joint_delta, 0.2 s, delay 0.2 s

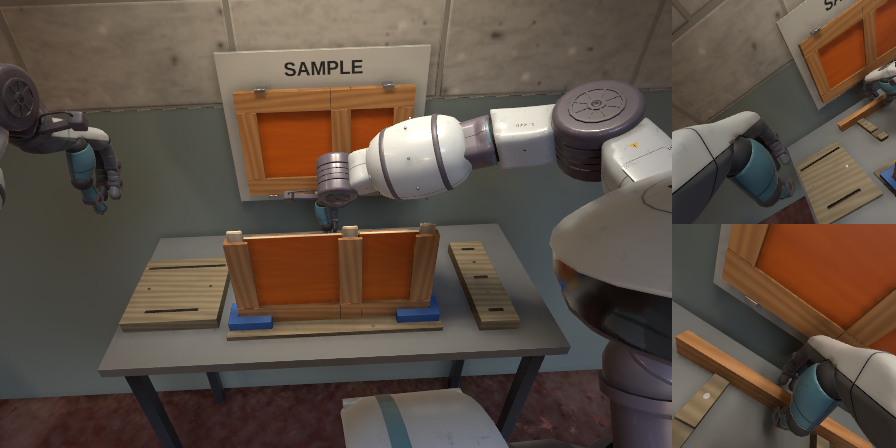R joints 140 1 -116 78 -110 63 -90, 857 208 62, -1 0 -100, 100 -5 -1, 37, tips 21 29 153, 30 87 154, 6 87 154. L joints 126 86 -65 97 88 -78 8, 679 611 315, 0 0 -100, -100 5 0, 22, tips 21 -37 153, 30 -79 154, 6 -79 154. Torso joints 270. Base. Camera 16 248 705, 81 -6 -59, -9 -100 -3

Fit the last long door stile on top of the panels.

R488498493495487492508488t500505500i500493500m500493500 L500500500500500500500501t500500500i500500500m500500500 B500500500
